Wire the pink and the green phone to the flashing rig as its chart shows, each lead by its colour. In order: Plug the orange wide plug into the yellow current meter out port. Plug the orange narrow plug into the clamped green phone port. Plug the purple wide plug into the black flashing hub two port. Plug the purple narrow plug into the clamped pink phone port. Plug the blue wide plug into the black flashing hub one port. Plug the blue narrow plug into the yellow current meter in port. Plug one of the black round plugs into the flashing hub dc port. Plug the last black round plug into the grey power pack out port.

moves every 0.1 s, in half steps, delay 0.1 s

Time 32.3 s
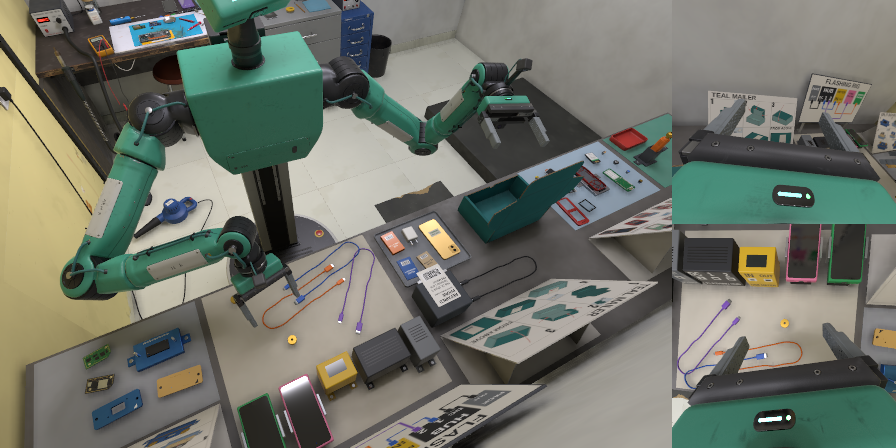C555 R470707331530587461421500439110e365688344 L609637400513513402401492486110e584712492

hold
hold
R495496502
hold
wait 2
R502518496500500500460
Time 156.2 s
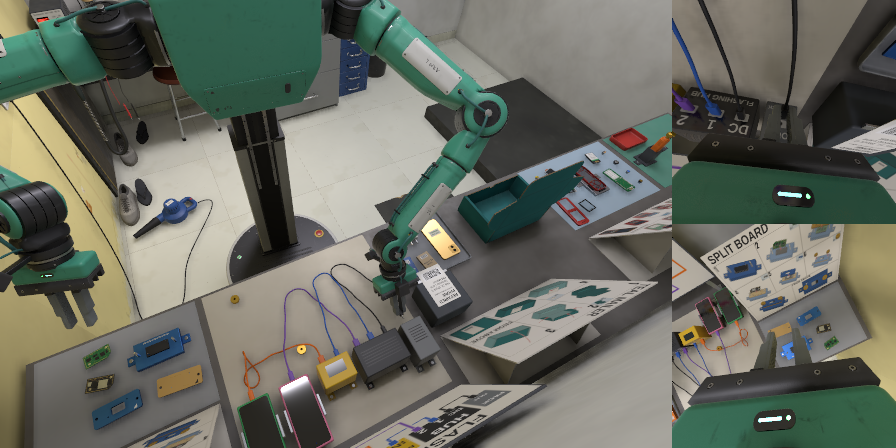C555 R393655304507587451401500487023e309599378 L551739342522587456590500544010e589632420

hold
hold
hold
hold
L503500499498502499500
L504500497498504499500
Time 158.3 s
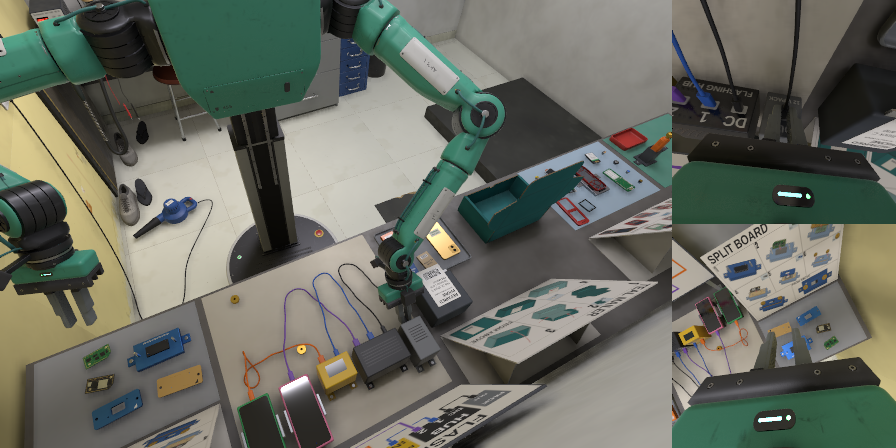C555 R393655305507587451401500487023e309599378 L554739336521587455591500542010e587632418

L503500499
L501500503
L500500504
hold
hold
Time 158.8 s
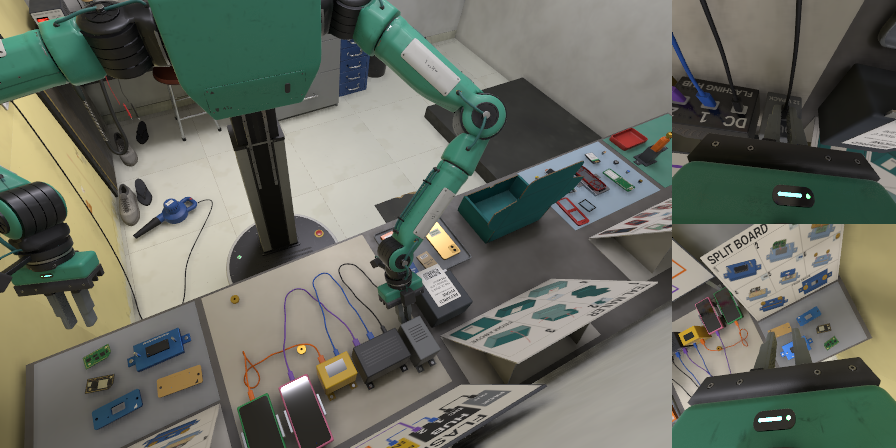C555 R393656304507587451401500487023e309599378 L554739336522586454591500542010e587632418

L501500503500500500512
L501496503
L496482512e505486498
L494464521
L499450538
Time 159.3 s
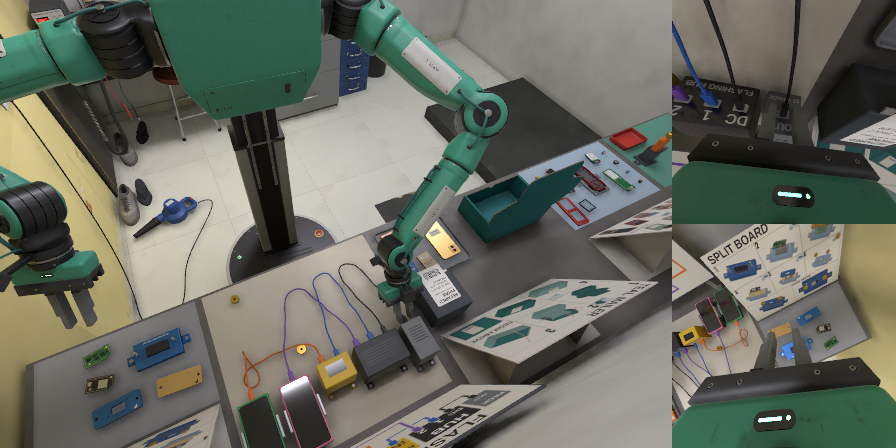C555 R393655304507587451401500487023e308599378 L553736337522586454591500542022e588631419

L508442551
L518440563e542460545
L526442569e546456556
L536448571e544460564
L540452571e542462572
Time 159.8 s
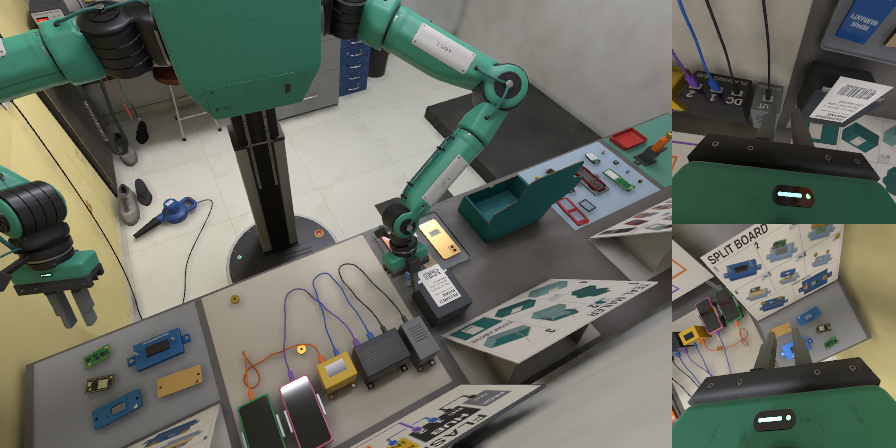C555 R393655304507587451401500487023e308599378 L557721352522586454591500542022e598621430

L542454572e540462578
L544454573e534462579
L541458570
L538460563
L531468554
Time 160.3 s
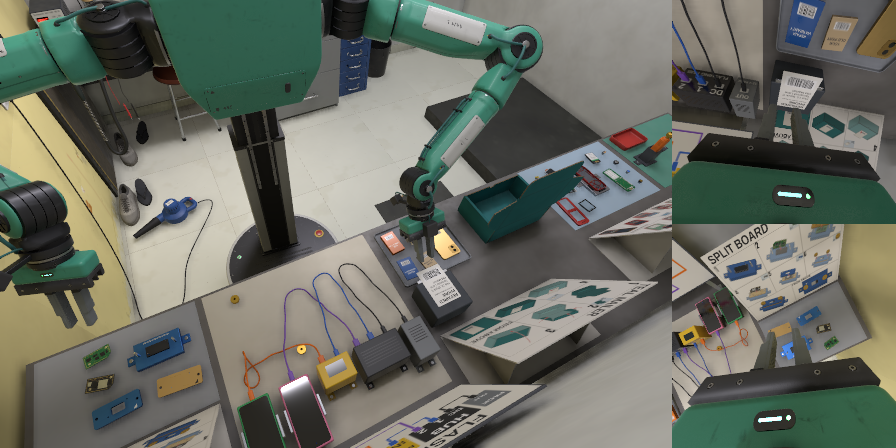C555 R393655305507587451401500487023e309599378 L568709371521586454591500542022e608611452

L525474544
L514484525
hold
hold
L499500502
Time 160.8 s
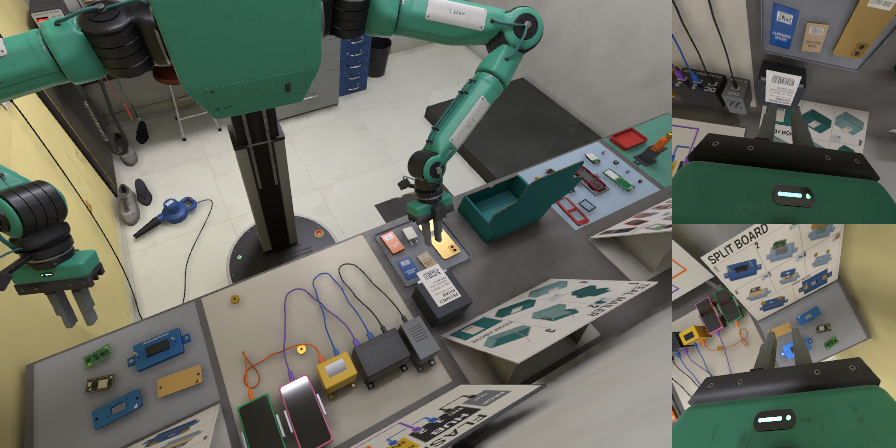C555 R393655305507587451401500487023e309599378 L572705378521586454591500542022e610607464

hold
hold
hold
hold
hold
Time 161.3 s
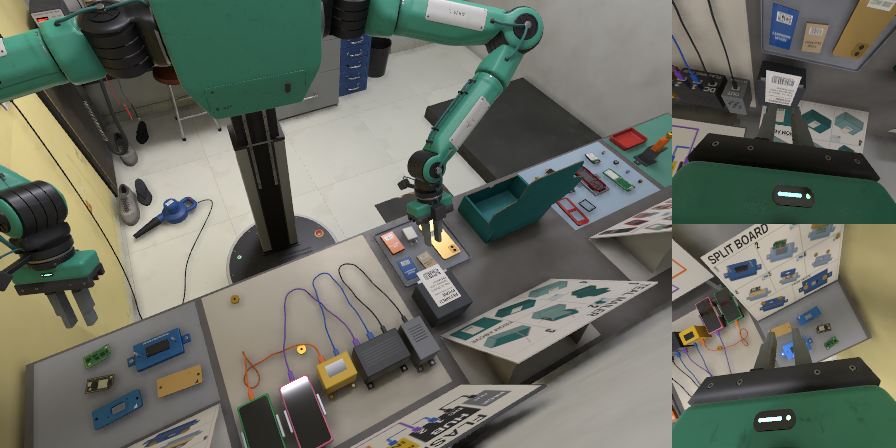C555 R393655305507587451401500487023e309599378 L572705378521586455591500543022e610607464

hold
hold
hold
hold
hold
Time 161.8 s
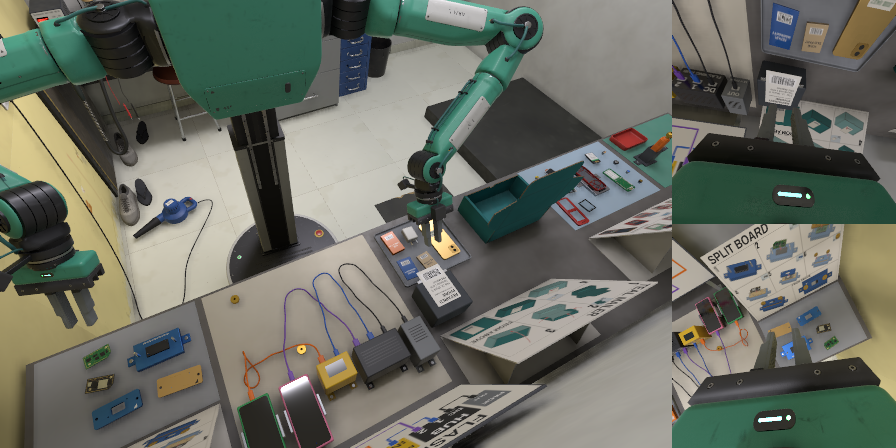C555 R393655304507587451401500487023e309599378 L572705378521586455591500543022e610608464

done
